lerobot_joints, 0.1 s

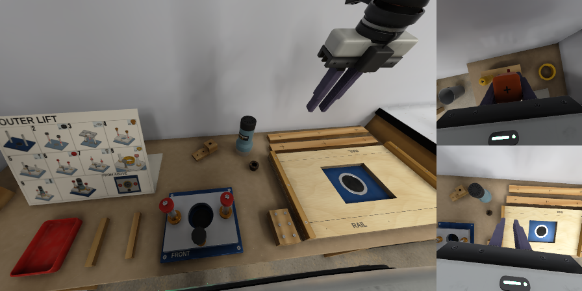R joints 124 59 -99 103 103 -98 49, 465 -310 300, 21 -2 -98, -9 -100 0, 24. L joints 116 73 -108 49 78 -93 59, 412 744 214, 2 26 -97, 100 -7 0, 42. Torso joints 384. Base. Head -6 47. Camera 150 -7 513, 68 -7 -73, -10 -99 0
{"right_j1.pos": 124.1, "right_j2.pos": 59.2, "right_j3.pos": -99.0, "right_j4.pos": 103.0, "right_j5.pos": 102.5, "right_j6.pos": -97.9, "right_j7.pos": 48.7, "right_grip.pos": 18, "left_j1.pos": 116.2, "left_j2.pos": 73.4, "left_j3.pos": -107.8, "left_j4.pos": 49.3, "left_j5.pos": 77.6, "left_j6.pos": -92.8, "left_j7.pos": 59.4, "left_grip.pos": 33, "t1.pos": 384.3, "forward.pos": 0.0, "left.pos": 0.0, "turn_left.pos": 0.0, "pan.pos": -5.9, "tilt.pos": 46.9}

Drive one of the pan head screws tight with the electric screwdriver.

{"right_j1.pos": 124.1, "right_j2.pos": 59.3, "right_j3.pos": -99.0, "right_j4.pos": 103.1, "right_j5.pos": 102.5, "right_j6.pos": -97.9, "right_j7.pos": 48.7, "right_grip.pos": 18, "left_j1.pos": 121.0, "left_j2.pos": 79.3, "left_j3.pos": -105.4, "left_j4.pos": 64.4, "left_j5.pos": 75.1, "left_j6.pos": -98.6, "left_j7.pos": 59.4, "left_grip.pos": 25, "t1.pos": 384.4, "forward.pos": -0.1, "left.pos": 0.0, "turn_left.pos": 0.0, "pan.pos": -5.9, "tilt.pos": 46.9}
